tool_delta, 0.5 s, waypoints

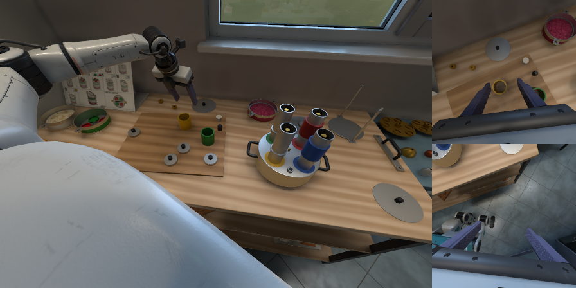R 400 252 -123, 0 100 0, 81 0 -59, 128. L -127 390 592, 14 93 35, 93 0 -37, 76. Base. Head 36 49. Camera 557, 0 75 66, 100 0 0

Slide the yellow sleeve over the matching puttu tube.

L470476571500500499500 B500500500 E500500
